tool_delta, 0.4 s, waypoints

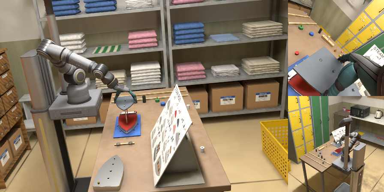R -155 581 1436, -1 100 6, 100 1 0, 81, tips 13 -17 99, 18 94 101, 4 92 104. Base. Camera 728, -3 36 93, 100 9 0

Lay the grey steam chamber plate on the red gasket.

R499500516t499505501i499493503m500495501 B500500500
